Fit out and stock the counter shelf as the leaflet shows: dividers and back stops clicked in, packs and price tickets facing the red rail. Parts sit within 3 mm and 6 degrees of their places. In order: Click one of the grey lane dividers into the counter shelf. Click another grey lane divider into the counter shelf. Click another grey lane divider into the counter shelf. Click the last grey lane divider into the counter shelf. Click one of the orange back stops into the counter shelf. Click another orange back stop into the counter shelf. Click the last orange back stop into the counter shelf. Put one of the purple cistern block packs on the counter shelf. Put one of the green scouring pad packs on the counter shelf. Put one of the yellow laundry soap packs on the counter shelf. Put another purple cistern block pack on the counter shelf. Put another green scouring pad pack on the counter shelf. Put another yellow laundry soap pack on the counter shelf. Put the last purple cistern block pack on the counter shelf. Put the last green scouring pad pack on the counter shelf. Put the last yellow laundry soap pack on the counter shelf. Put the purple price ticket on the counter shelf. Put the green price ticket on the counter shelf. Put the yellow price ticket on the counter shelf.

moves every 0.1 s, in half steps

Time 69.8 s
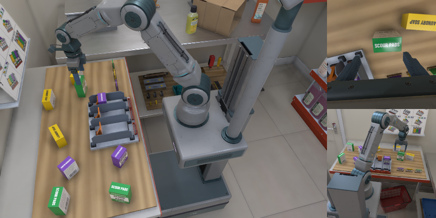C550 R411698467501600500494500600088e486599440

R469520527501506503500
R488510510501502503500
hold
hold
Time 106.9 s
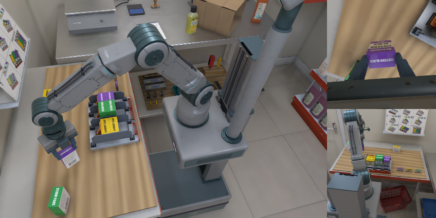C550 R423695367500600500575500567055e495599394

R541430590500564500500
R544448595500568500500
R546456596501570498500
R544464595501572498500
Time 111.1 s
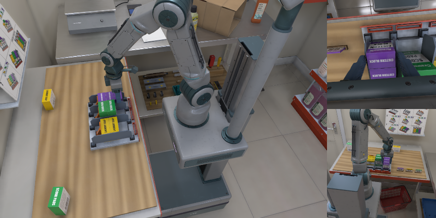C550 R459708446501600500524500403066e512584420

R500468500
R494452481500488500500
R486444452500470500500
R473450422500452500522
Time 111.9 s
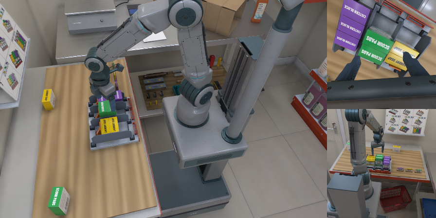C550 R450693419501600500575500434088e520582418

R470494403500432500500
R471494406500430500500
R471496406498430499500
R472498409498430499500
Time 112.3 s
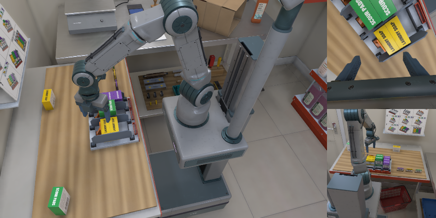C550 R444692399501600500598499479088e516584412

R471498410497430501500
R471498410499430502500
R471500410500430500500
R472500409500430500500
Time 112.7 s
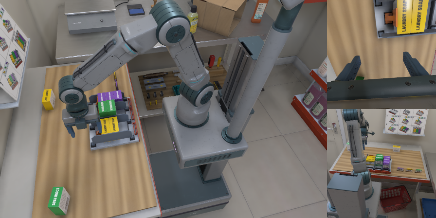C550 R438692380501600501596499529088e510588405

R472502409498430499500
R471502410497430501500
R471502410498430499500
R470502408500432500500
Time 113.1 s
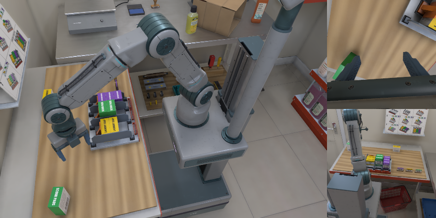C550 R432692361501600500569499572088e502594398

R471504406500432500500
R470508402499432502500
R468510401497434501500
R468514401497438501500
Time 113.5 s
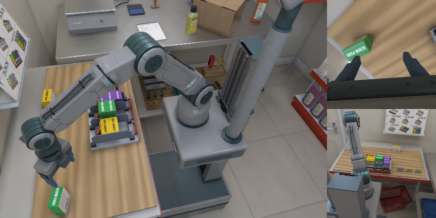C550 R425694341501600500528500596088e493603390

R471520406500442500500
R477526423500454500500
R485532450500470500500
R492526476497484501500
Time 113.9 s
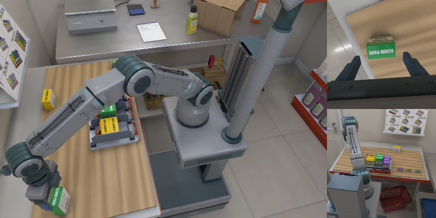C550 R421700327501600501499499600088e485615381

hold
hold
hold
R500500500
R499508502
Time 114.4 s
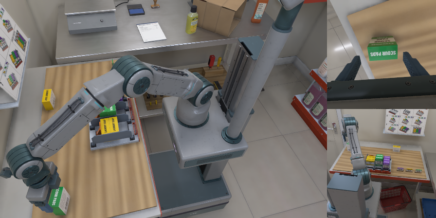C550 R421700327501600500497500600088e484616381

R499522504502502501500
R496534505
R499538504
R499530502
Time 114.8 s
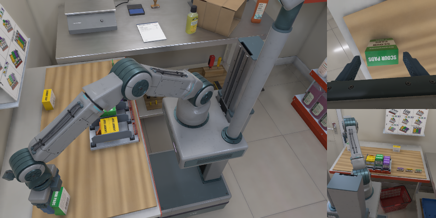C550 R420706327500600501498499600088e483618380

hold
R500502500500500500472
hold
hold
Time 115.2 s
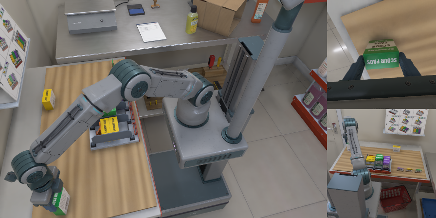C550 R420708327501600501498499600066e483618380

hold
R501486503500502500500
R502466505500506500493
R509444522499520502500
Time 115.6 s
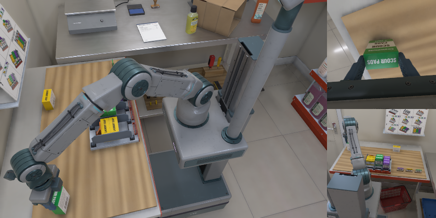C550 R420705328501600501500499600065e484617380

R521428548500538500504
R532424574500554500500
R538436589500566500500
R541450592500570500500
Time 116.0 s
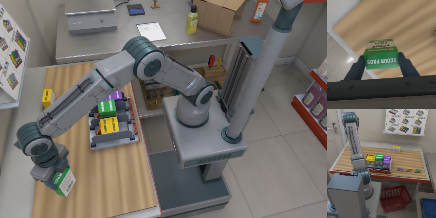C550 R426691341499600500535500594065e494603389

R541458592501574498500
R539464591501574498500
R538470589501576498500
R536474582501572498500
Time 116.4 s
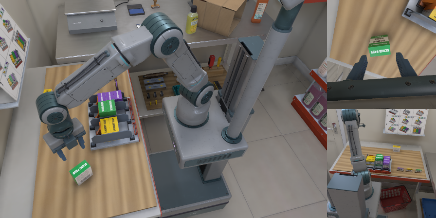C550 R434683360500600500578500562059e506592398

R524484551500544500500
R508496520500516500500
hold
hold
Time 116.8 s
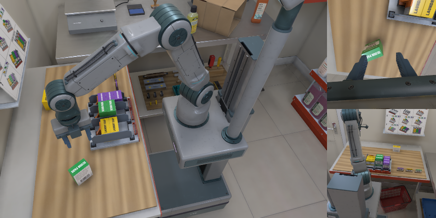C550 R437682366500600500589500545059e510589402

hold
R495512485500492500529
R488530470500482500500
R481560454500466500500
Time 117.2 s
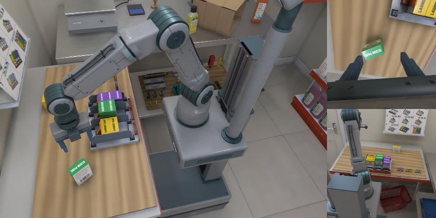C550 R436684363500600500586500551088e508590400

R479580452500458500500
R482576461500464500500
R489556477500476500500
R497528490500486500500
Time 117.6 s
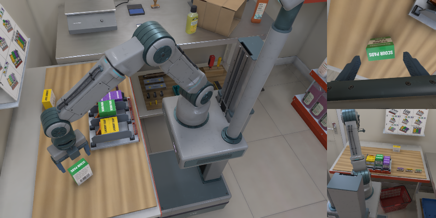C550 R433699356501600500571499570088e499597393

R501510498
hold
hold
R501516498
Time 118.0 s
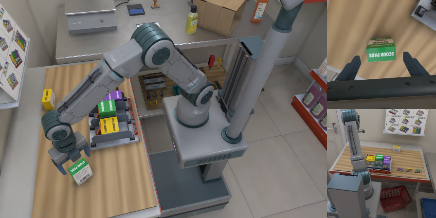C550 R433700355501600501569499572088e498598393

R503532499
R503538499500502500500
R501532498
R500520500
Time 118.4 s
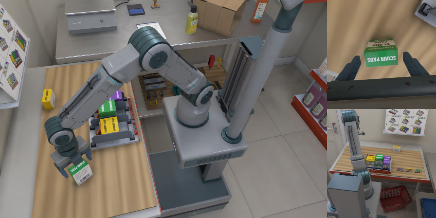C550 R433707355501600500570499571088e496600391

R500510500500500500472
hold
hold
hold
R500496500
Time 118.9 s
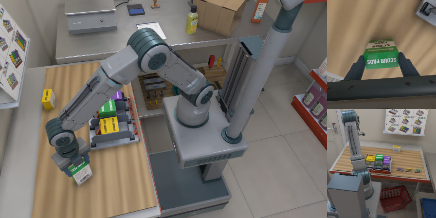C550 R433708355501600501570499571066e496600391

R501478503500502500493
R502456505500508500500
R509432521500522500500
R518418539500536500500
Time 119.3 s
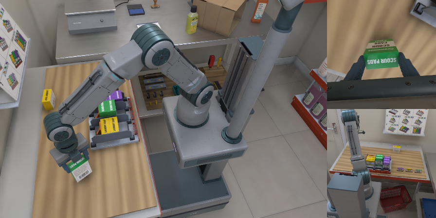C550 R434700356501600500575499566065e500597393

R527420561500550500500
R532432576500560500500
R533450583500566500500
R535460583500568500500
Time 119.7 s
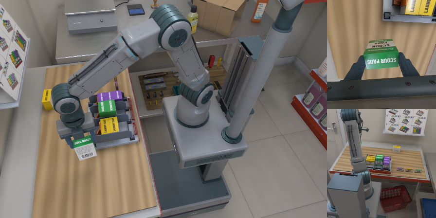C550 R440686371500600500595500531065e512588403

R535468583501568498500
R535472583501570498500
R533476583501570498500
R534478581502570501500
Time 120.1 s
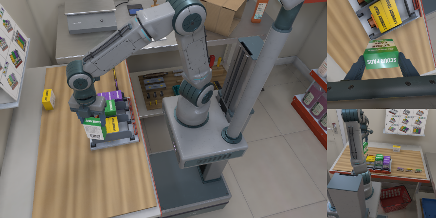C550 R447680388500600500598499481065e522583413

R534482581502570501500
R536484582500570500500
R535486585501570498500
R536488588501570498500
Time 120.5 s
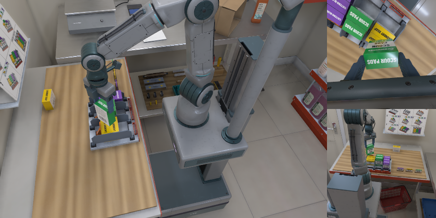C550 R454677405500600500576500436065e531580423

R538492589500570500500
R539498591500566500500
R536516586503560499500
R529536572503550499500
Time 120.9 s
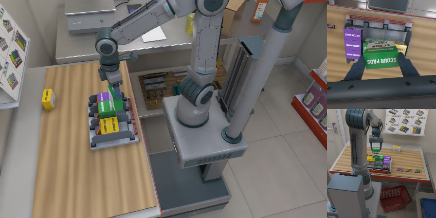C550 R462677424500600500538500408065e540579432

R518546545502532501500
R508542518500516500500
R501526503
hold
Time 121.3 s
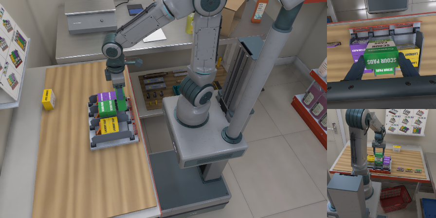C550 R465685429501600500523500403065e538579431

hold
hold
R496518499
R492538497
